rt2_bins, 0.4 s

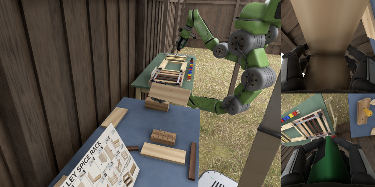R 641 -197 487, 41 -15 -90, -10 97 -21, 18, tips 19 -16 145, 18 18 145, -18 18 145, -18 -18 145. L 548 209 253, 92 38 12, -12 56 -82, 93, tips 18 54 147, 18 -55 147, -18 -55 147, -18 54 147. Base. Camera -143 1146 790, 60 -67 -43, -74 -67 3

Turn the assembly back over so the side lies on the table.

0 113 45 137 141 116 92 249 128 128 128 128 128 128 128 128 128 128 128 128 129 129 106 56 117 127 98 128 128 128 128 128 128 128 128 128 128 128 128 128 128 128
